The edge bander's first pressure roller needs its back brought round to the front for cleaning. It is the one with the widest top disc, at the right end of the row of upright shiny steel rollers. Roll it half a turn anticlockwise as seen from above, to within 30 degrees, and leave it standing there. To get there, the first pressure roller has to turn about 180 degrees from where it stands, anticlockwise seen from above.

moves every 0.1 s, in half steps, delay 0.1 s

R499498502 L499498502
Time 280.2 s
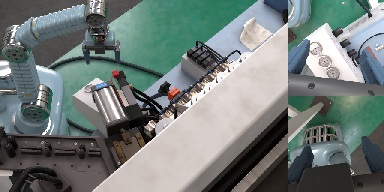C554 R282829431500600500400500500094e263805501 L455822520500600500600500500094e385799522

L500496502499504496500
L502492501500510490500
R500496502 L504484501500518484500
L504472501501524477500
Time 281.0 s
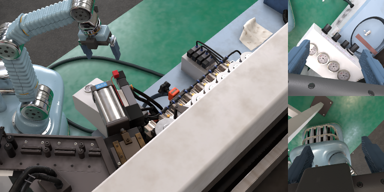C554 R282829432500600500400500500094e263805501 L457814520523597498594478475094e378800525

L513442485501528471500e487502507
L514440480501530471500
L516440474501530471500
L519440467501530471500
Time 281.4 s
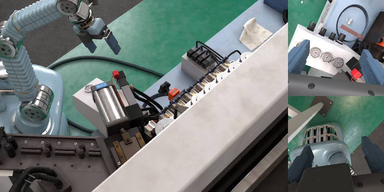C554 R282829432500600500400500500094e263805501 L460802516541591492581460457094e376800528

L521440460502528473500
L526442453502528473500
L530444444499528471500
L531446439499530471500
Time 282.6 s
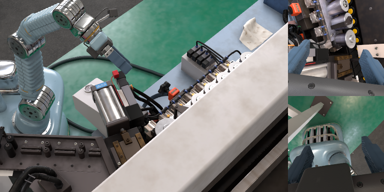C554 R282829432500600500400500500094e263804501 L482775472571556457507434425094e392800526

L566492406499530471500
L569496410499528471500
L562498424500524475500
L548500443499520480500
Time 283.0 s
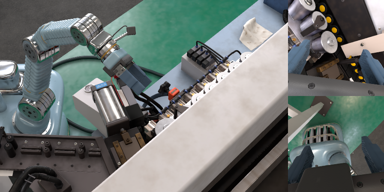C554 R282828432500600500400500500094e263804501 L496774453570543443480435427094e404802522

L529498468499512488500
hold
hold
hold
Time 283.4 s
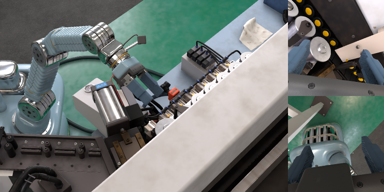C554 R283828432500600500400500500094e263804501 L501774447569538438470437428094e412804519

hold
hold
L499494504
hold
hold
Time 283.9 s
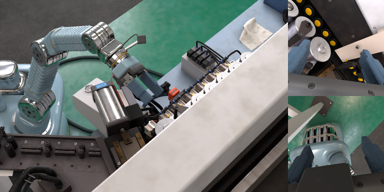C554 R283828432500600500400500500094e263804501 L501774447569538438470437428094e411804519

hold
L505498497500500500460
L512500491502500500460
L523506484502500501460
L531512482503500503460
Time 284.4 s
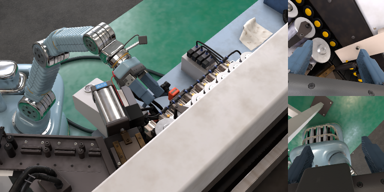C554 R283828432500600500400500500094e263804501 L502774446569538438470437428077e414805518

L541524482503500505460
L545532481503500505460
L543540484503500503466
L538542487503500503500
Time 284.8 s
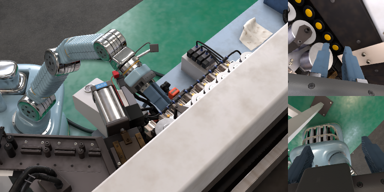C554 R283828432500600500400500500094e263804501 L510779442567542439473438426019e424810511

L531542493503500503500
L523538493503500503500
L514530497
L506520499502500501500
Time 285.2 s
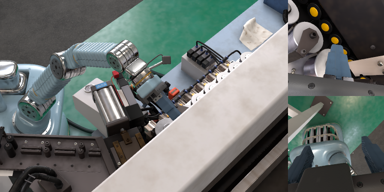C554 R283828432500600500400500500094e263804501 L517789439566545440474439425000e427812510

L500514502
L499514502
L497512503
L497508503
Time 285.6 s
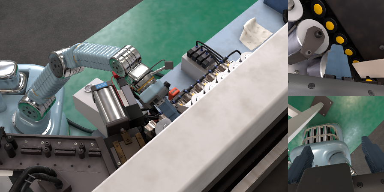C554 R283828432500600500400500500094e263804501 L518793439566547441475440424000e426811512

L499510502
hold
hold
L495508505
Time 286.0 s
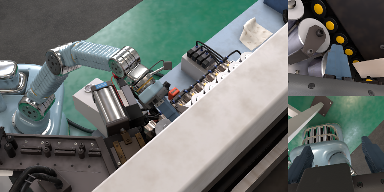C554 R282829432500600500400500500094e263804501 L518793439567545440474439425000e424809513

L490508511
L478508513
L473508515
L467508510
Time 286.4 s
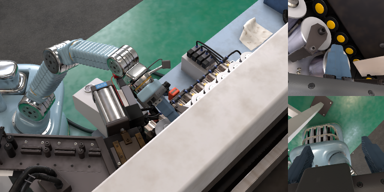C554 R282829432500600500400500500094e263804501 L516793440567545440474439425000e421808515

L468508503
L466508496
L467508489
L471508480
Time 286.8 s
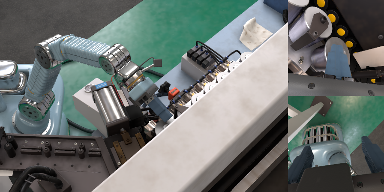C554 R282829432500600500400500500094e263804501 L510793441567545441474439425000e414805518

L476508475
L483506471
L488506468
L496508466
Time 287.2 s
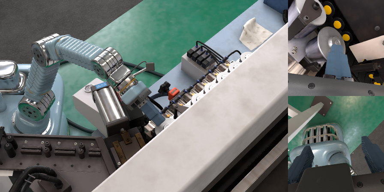C554 R282829432500600500400500500094e263804501 L505793437567545441474440425000e412804518

L504506464
L513508466
L518508471
L520508479
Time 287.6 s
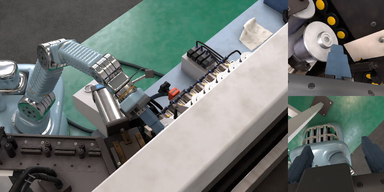C554 R282829432500600500400500500094e263804501 L505793431567546441474440424000e417806515

L517508486
L512508491
hold
hold
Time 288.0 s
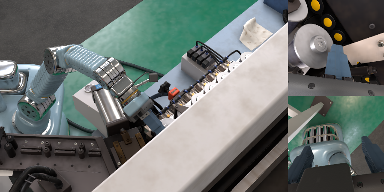C554 R282829432500600500400500500094e263804501 L507793428566546441474440425000e422809512

hold
L504496499
L502484501
L499466513498500499500
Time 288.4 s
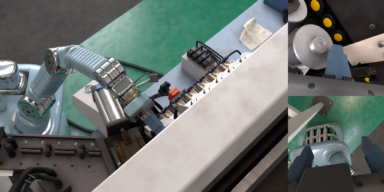C554 R282829432500600500400500500094e263804501 L508793428566546441474440424000e423809511

L488450528497500497540
L480446546497500497540
L471446560497500497540
L464452574497500497540
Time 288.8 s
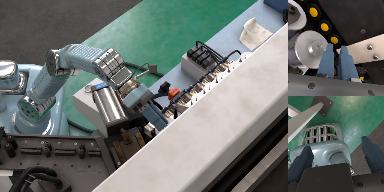C554 R283828432500600500400500500094e263804501 L506786432566545440474439425021e423809511

L457462580497500497540
L452474577497500497540
L451480571498500499530
L458488557498500499500
